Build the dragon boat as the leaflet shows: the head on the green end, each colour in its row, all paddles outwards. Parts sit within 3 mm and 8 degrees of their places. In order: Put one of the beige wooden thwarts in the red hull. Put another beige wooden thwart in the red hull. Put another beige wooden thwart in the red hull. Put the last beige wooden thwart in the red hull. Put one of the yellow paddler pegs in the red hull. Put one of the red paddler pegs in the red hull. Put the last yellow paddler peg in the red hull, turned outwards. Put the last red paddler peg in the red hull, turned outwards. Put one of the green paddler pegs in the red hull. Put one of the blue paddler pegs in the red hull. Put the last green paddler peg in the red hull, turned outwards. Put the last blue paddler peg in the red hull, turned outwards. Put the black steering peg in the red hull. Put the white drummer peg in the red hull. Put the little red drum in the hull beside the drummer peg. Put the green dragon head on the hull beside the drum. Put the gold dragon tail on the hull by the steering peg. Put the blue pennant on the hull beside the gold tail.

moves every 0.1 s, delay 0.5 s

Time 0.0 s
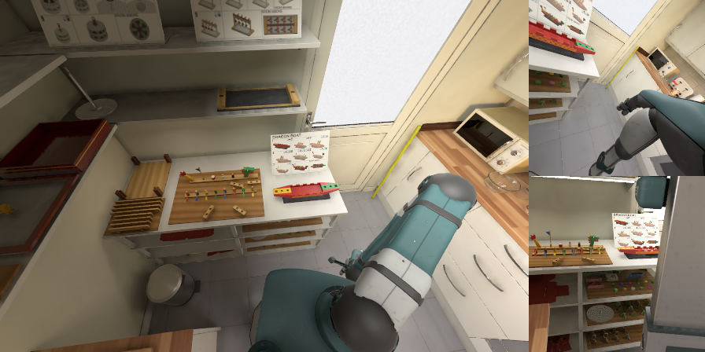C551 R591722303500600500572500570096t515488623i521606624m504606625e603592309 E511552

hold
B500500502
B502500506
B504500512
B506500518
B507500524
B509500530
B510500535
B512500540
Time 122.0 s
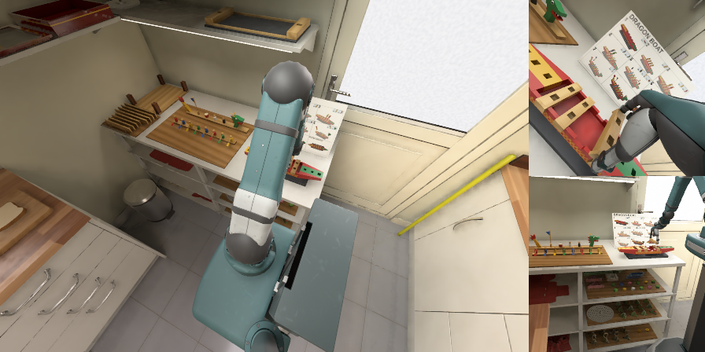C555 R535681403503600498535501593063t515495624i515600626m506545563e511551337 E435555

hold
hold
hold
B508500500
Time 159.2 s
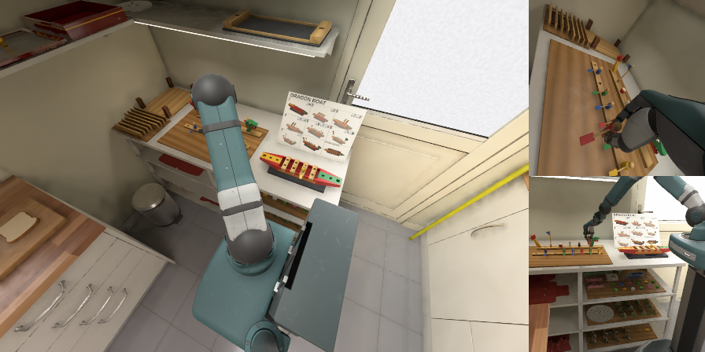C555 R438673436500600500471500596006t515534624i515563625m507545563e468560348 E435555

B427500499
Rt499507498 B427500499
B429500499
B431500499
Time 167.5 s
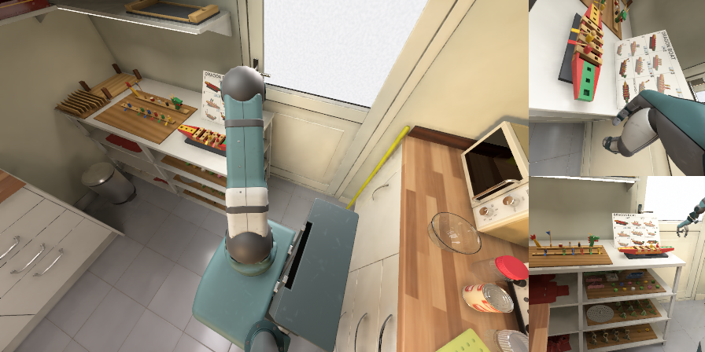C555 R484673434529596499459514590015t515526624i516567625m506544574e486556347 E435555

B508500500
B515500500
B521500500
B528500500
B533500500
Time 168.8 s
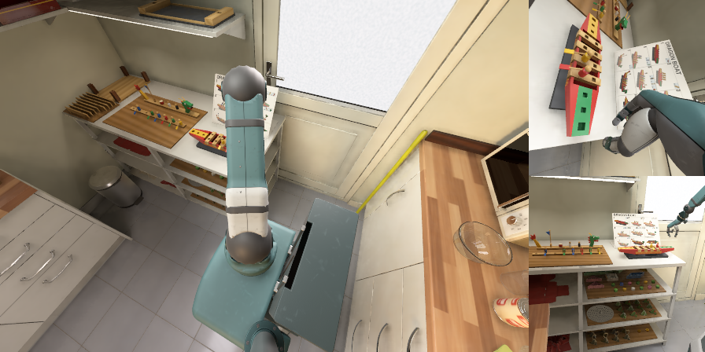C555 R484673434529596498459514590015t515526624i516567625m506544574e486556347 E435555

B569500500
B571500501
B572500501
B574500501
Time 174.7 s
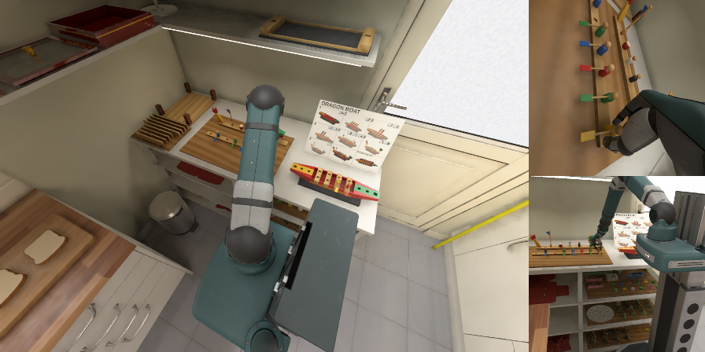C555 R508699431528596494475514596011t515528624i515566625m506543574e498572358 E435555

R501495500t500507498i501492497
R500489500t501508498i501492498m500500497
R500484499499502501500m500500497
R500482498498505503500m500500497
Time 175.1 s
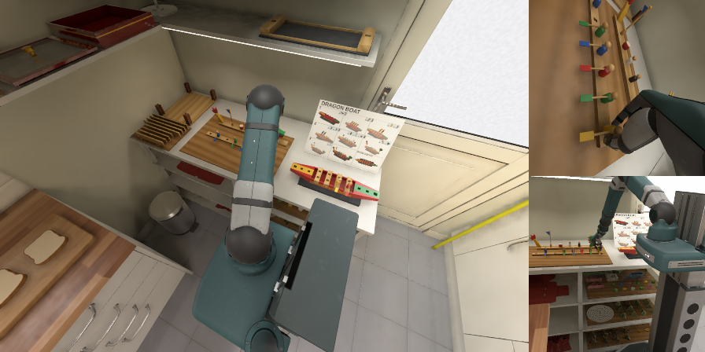C555 R508699431528596494475514596007t515531625i515563626m506543574e498572358 E435555

R499484495496513508500m500500497
R498487493493521512500
R498490491491527515500m500500497
R498492489491531515500
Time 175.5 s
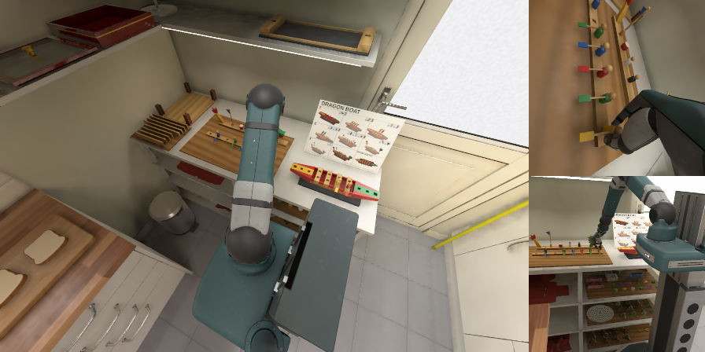C555 R508696431528596494475514596006t515532624i515561625m506543571e498569356 E435555

R498493488490533515500m500500497
R498493488489533513500
R498494488489533512500m500501498
R497495487490534510500
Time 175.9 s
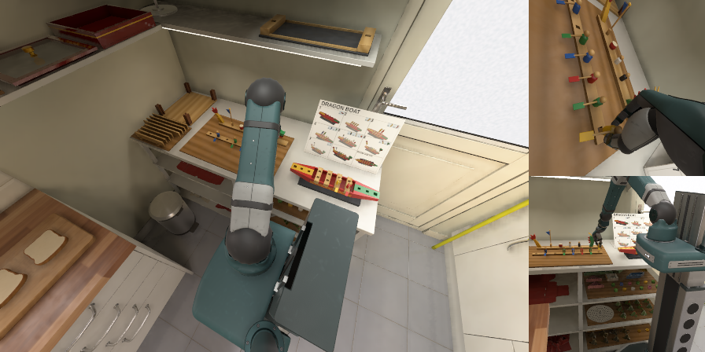C555 R507690428511598482496519598006t515532624i515561625m506544568e498565353 E435555

R497496486489534509500
R497497486488535508500
R497496486488535506500
R496496485488535504500
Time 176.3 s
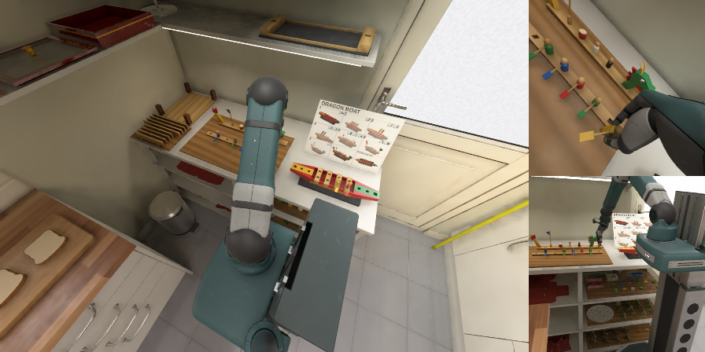C555 R505687423478593470537537586006t515532624i515561625m506544565e499563352 E435555

R495496485488535503500
R495496485487534501500
R494495485486534499500
R493495485486534497500
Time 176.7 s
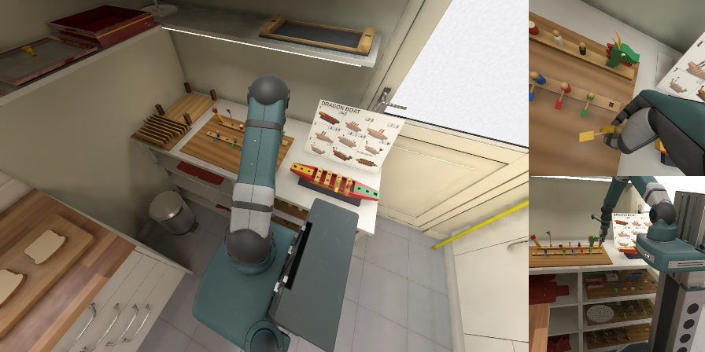C555 R502685417451583474567555550007t515532624i515561625m506545564e499562351 E435555

R492495484486534495500
R492495484486533494500
R492494485485533492500
R491494485485532490500
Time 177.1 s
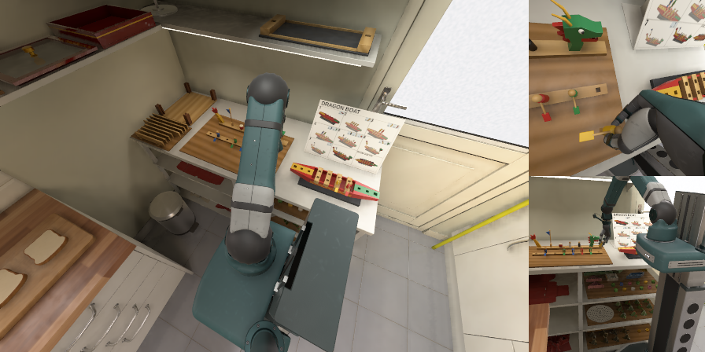C555 R500683411439578489579562499007t515532624i515561625m507545564e499561351 E435555

R491495486485530488500
R492495487486527487500
R493496490488522488500
R495497492491516490500
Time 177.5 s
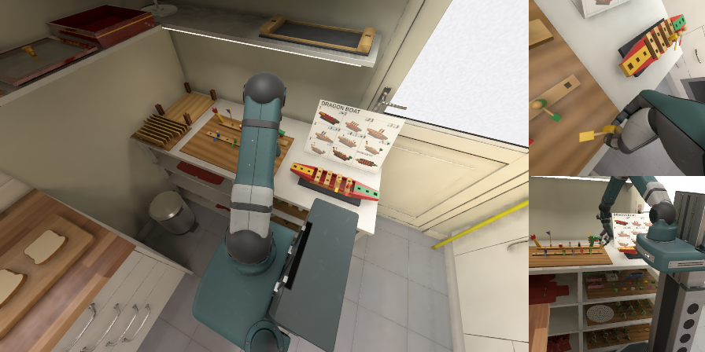C555 R497680404443582504569550448007t515532624i515561625m506545564e496561351 E435555

R497498494494511493500
R498499496496506496500
R499500498498503498500
R500500500
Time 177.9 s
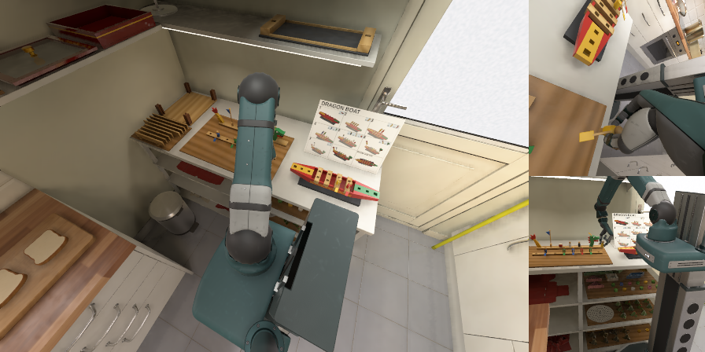C555 R494678398462592507545525414007t515532624i515561625m506545564e492562352 E435555

hold
hold
hold
B495500500
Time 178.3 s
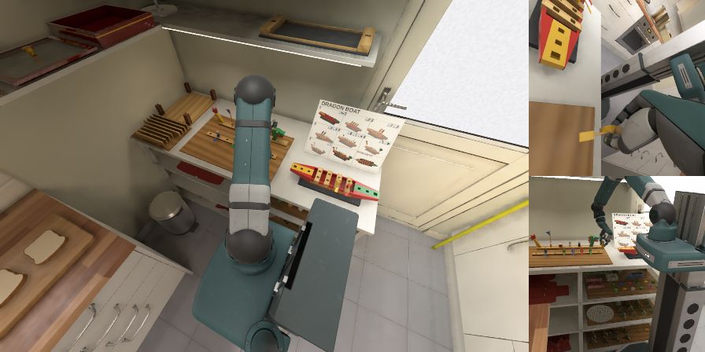C555 R493678396471596504534514407007t515532624i515561625m506545564e491564353 E435555

B487500500
B477500500
B468500500
B459500499
B452500499
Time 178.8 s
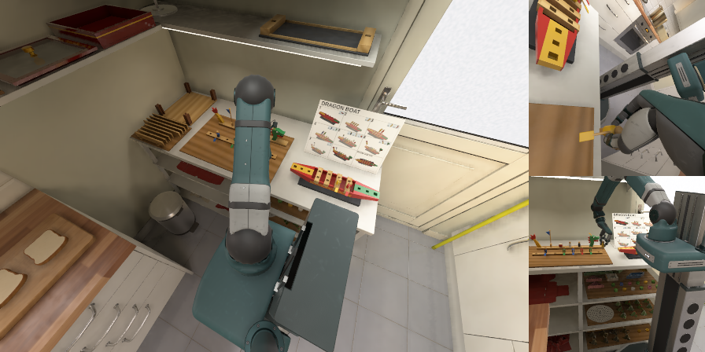C555 R493678396471596504533514407007t515532624i515561625m506545564e492564353 E435555

B446500499
B440500499
B436500499
B433500500
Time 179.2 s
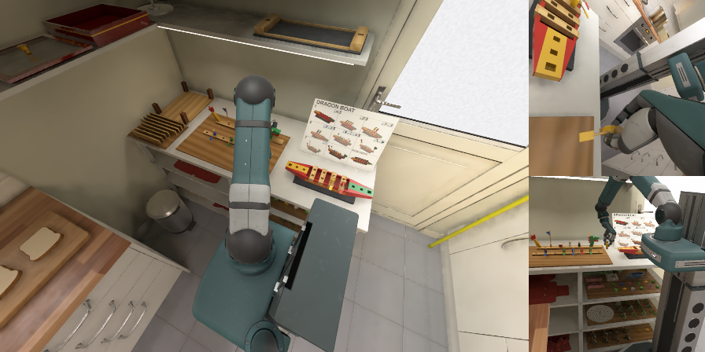C555 R493678396472596504533514407007t515532624i515561625m506545564e494564352 E435555

B431500500
B431500499
B433500499
B436500499
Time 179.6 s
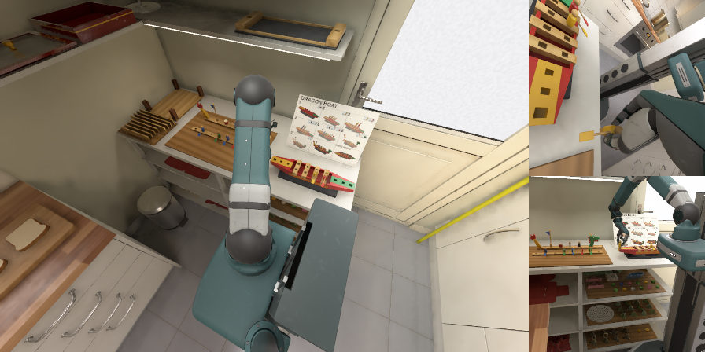C555 R493678396471596504533514407007t515532624i515561625m506545564e495564352 E435555

B439500499
B444500499
B451500499
B459500500
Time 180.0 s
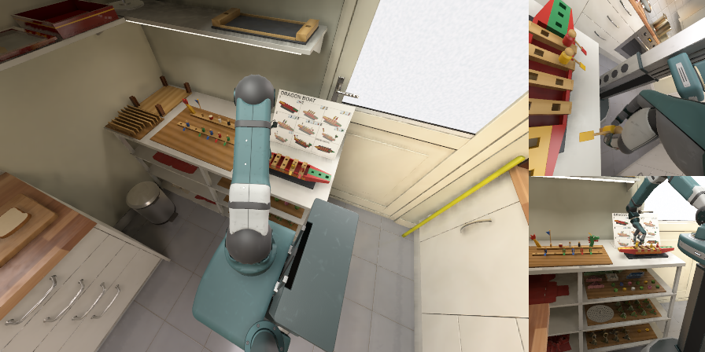C555 R493678396471596504533514407007t515532624i515561625m506545564e494564352 E435555

B467500500
B476500500
B485500500
hold
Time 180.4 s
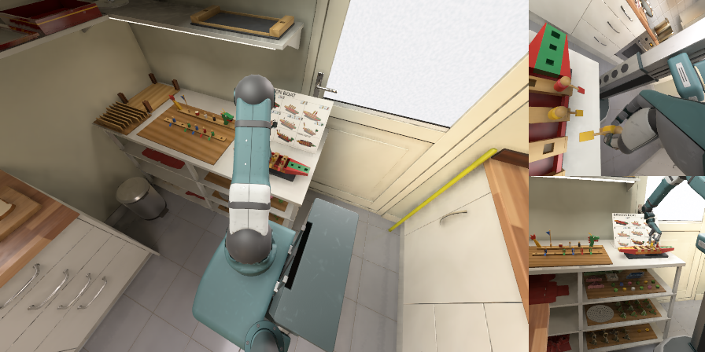C555 R493678396471596504533514407007t515532624i515561625m506545564e493564352 E435555

hold
R499500501 B500500500
R501500506
R503500514
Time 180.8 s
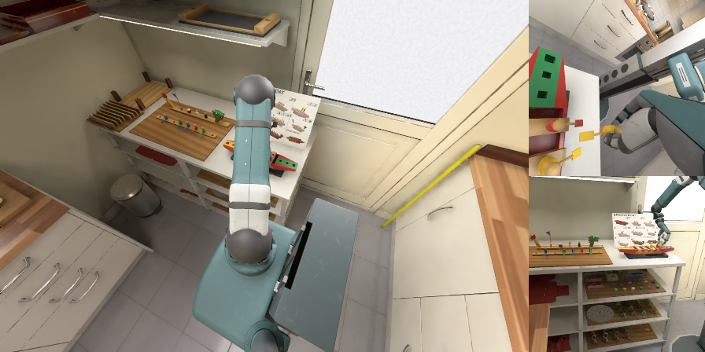C555 R493678396471596504533514407007t515532624i515561625m506545564e491564353 E435555

R503502527501501499500
R503503538501502499500
R504502543501502499500
R504502543501502499500
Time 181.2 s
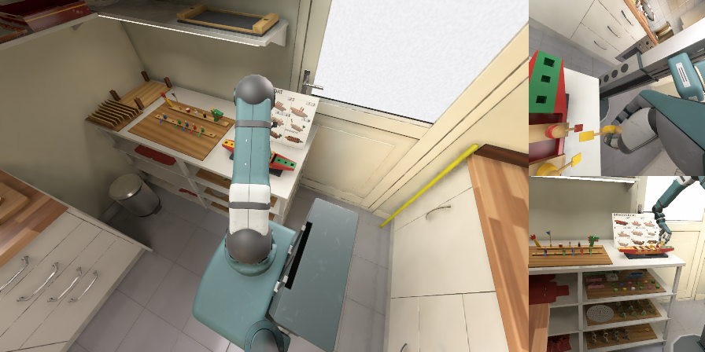C555 R493678397471596504533514407007t515532624i515561625m506545564e492564354 E435555

R504503538501502499500
R503503532
R503505523
R502507514501501500500
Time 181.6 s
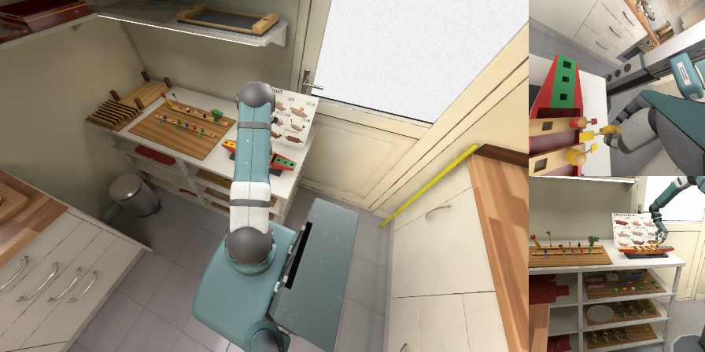C555 R494678410472596505532514406007t515532624i515561625m507545564e492575360 E435555

R501508507
R500507503
R500505500501500500500
hold
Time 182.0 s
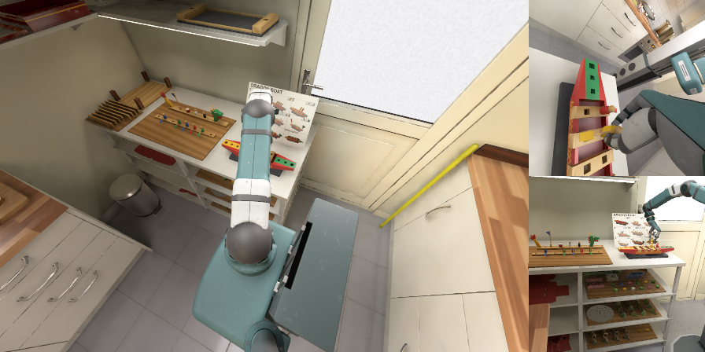C555 R496679425473596506530514406007t515532624i515561625m507545564e493592366 E435555

hold
R500499500
hold
hold
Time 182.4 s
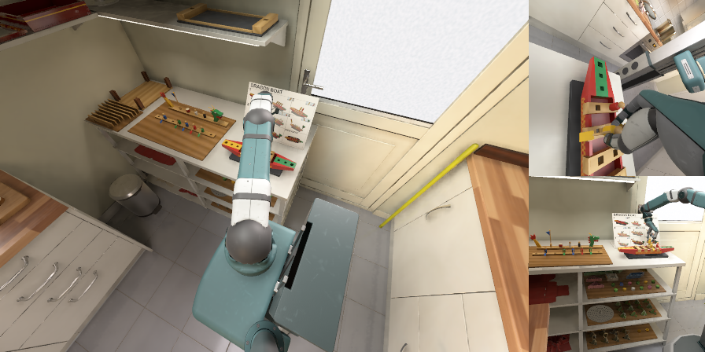C555 R496683428474596506529514406007t515532624i515561625m506545564e493596367 E435555

hold
R499501500
R498503500
R499506500
R500507500
R500505500
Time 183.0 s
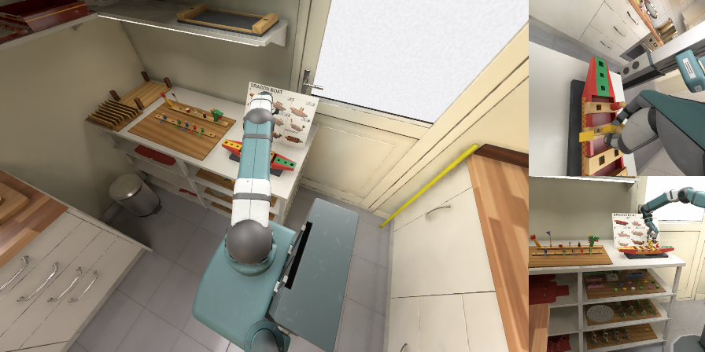C555 R496683428474596507530515406007t515532624i515561625m507545564e493595367 E435555

hold
hold
hold
R500502500
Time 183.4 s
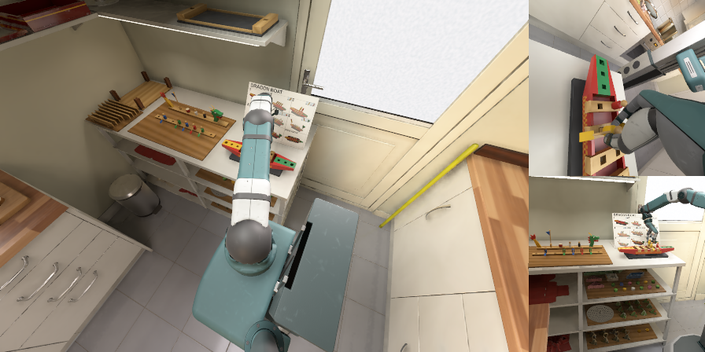C555 R496685428474596507530515406007t515532624i515561625m506545564e493597367 E435555

R500504500
R500505500499500500500
R500503500
R500501500
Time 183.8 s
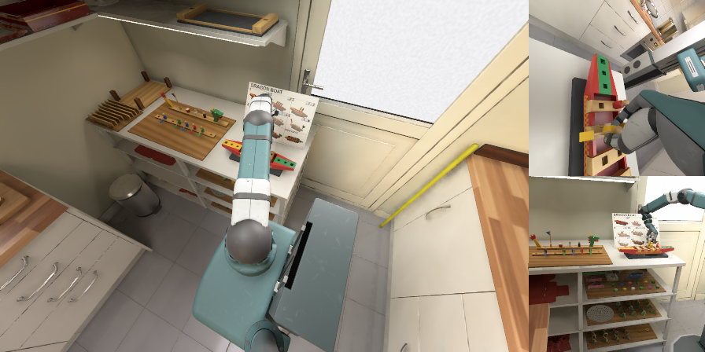C555 R496685428474596507530515406007t515532624i515561626m507545564e492597367 E435555

hold
hold
Rt501504499i501496499
Rt500501500i500499500
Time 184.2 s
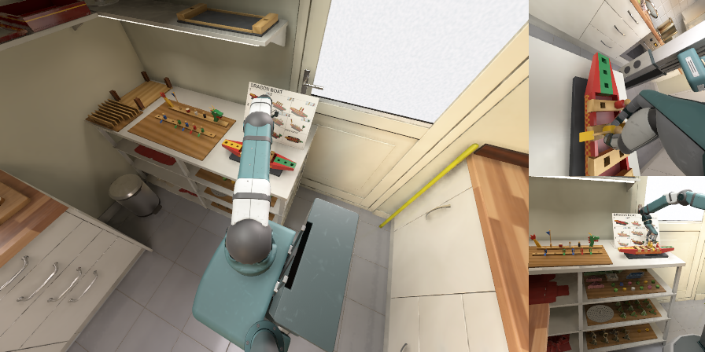C555 R496687428474596506530514406007t515532624i515561625m507545564e492599368 E435555

R500500500t500498500i500502500
Rt500496500i500504500
Rt500496500i500504500
Ri500504500m500500501
Rm500501504
Rm500500505
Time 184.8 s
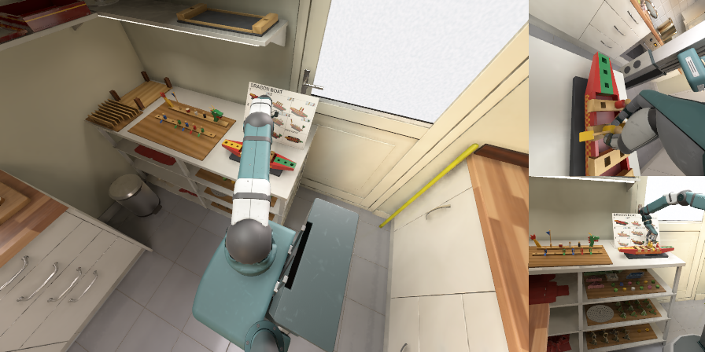C555 R496687428474596506530514406008t516531624i515562626m506545564e492599368 E435555

R501496499
R503489499500501500500m500498505
R503484499501500501500m500498504
R501482498502496503500m500499504
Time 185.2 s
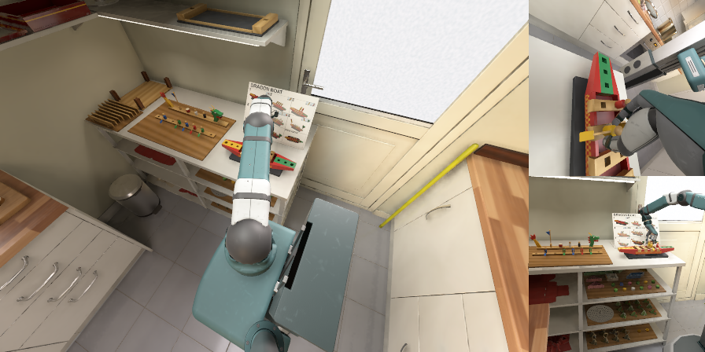C555 R496687428474596506530514406014t515527624i516567626m506545564e492600368 E435555

R495485498505488506500
R488489498509478511500
R482492498511471513500m500501501
R479495498512468513500
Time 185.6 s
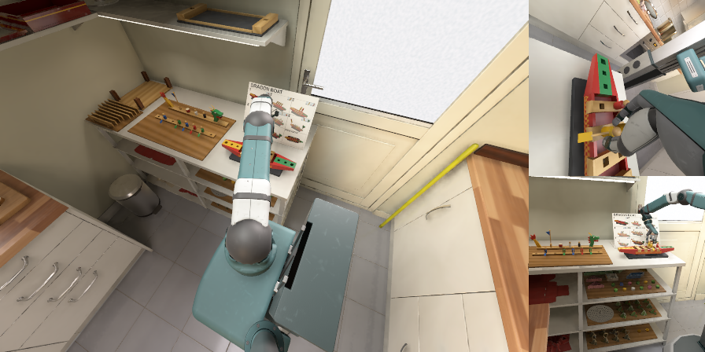C555 R497684428474596507529514405014t515527624i516568626m507543571e493596367 E435555

R478497499512466512500
R478497499512465511500
R478498500512464510500
R477498500512463508500
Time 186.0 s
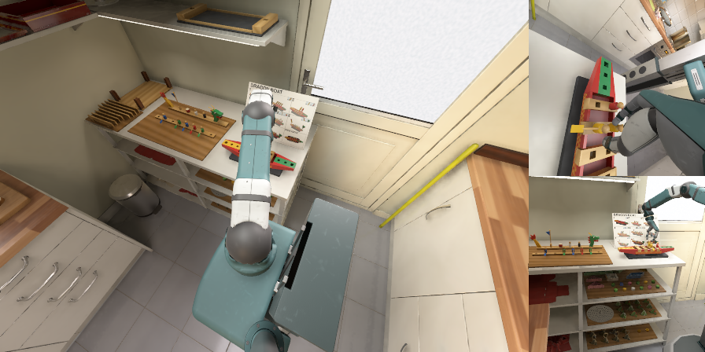C555 R493678427461592508548528417014t515527624i516568626m507543573e492583363 E435555

R477498500512463507500
R477499500511464506500
R477499500511464504500
R476498500511463503500
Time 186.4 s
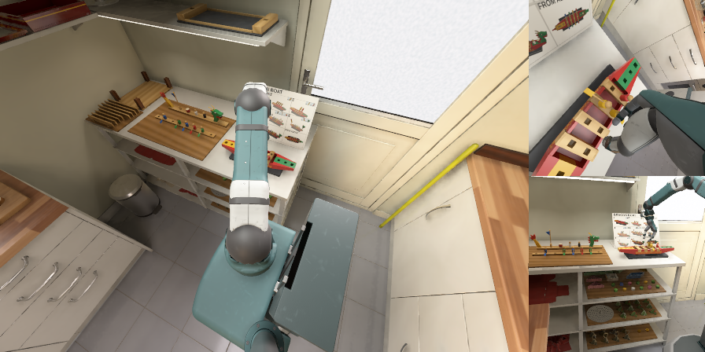C555 R482677426443582498575551457014t515527624i516568626m507544574e488573359 E435555

R476497500512463502500
R475497500512463501500
R475498499511463499500
R475498499511463498500
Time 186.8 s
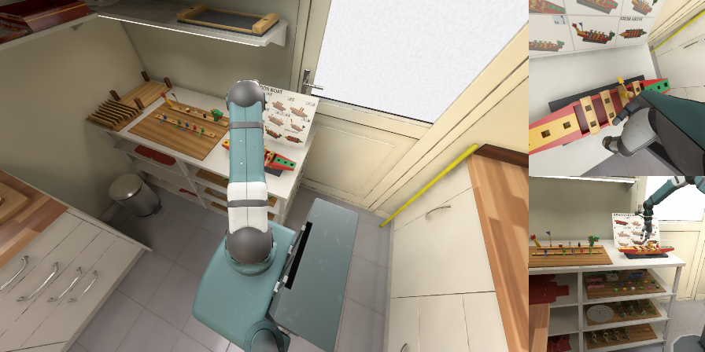C555 R472676426442578479578561511014t515527624i516568626m507544574e484567356 E435555

R474497499512463497500
R474498497512463496500
R474498497512464495500
R474497497513464494500
